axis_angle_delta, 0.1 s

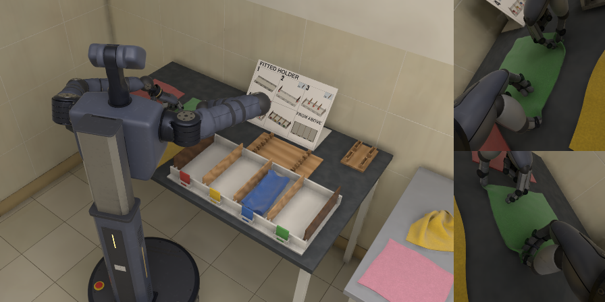R 535 -136 5, 5 2 -100, 94 34 6, 0, tips 16 42 122, 23 58 125, 6 57 124, -10 43 56, -22 42 51. L 588 18 9, 2 -3 -100, -47 88 -3, 48, tips 14 -15 125, 23 -78 125, 6 -78 126, -10 -40 66, -21 -39 59. Base. Camera -1092 -614 1336, 74 15 -66, 22 -97 2

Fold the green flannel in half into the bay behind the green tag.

right position: 0.1 0.0 -0.1; rotation: -0.30 0.95 -0.07 0.1; gripper: 0.0; thumb: 0.1 1.3 -0.5; index: -0.2 -0.9 -0.3; middle: 0.0 -0.7 -0.3; ring: 0.0 0.0 0.0; little: 0.1 -0.1 0.1
left position: 0.1 0.0 -0.5; gripper: 4.8; thumb: 0.0 0.0 0.0; index: 0.0 0.0 0.0; middle: 0.0 0.0 0.0; ring: 0.0 0.0 0.0; little: 0.1 0.0 -0.1
base: 0.0 0.0 0.0
